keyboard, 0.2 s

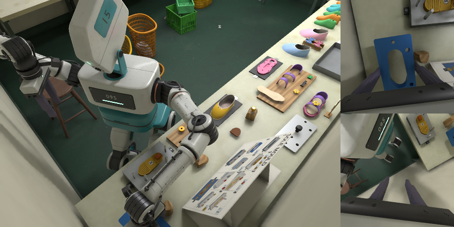R -463 646 570, 0 100 0, 7 0 -100, 57. L -103 878 193, 0 100 1, 68 -1 73, 114. Base. Camera 954, -3 77 63, 100 4 0

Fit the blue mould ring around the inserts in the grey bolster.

L> a2 r25 w29 e6 x10
